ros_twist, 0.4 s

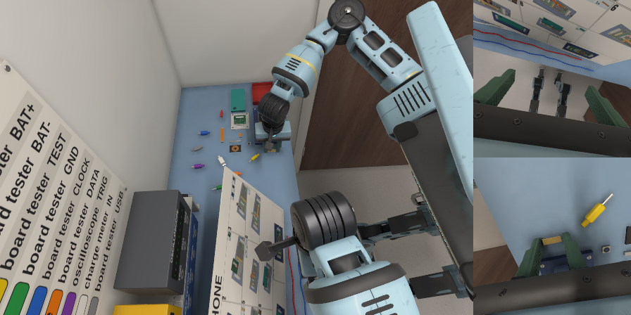R 470 -334 14, 0 0 -100, 100 -4 0, 33. L 461 77 217, 0 0 -100, 0 -100 0, 110. Base. Camera 555 204 796, 5 -55 -83, -99 5 -9

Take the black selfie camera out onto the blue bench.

right_twist: {linear: {x: 0.005, y: -0.030, z: 0.088}, angular: {x: 0.00, y: 0.00, z: -0.81}}
right_gripper: {position: 0.011}
left_twist: {linear: {x: 0.000, y: 0.000, z: 0.000}, angular: {x: 0.00, y: 0.00, z: 0.00}}
left_gripper: {position: 0.110}
cmd_vel: {linear: {x: 0.000, y: 0.000}, angular: {z: 0.000}}
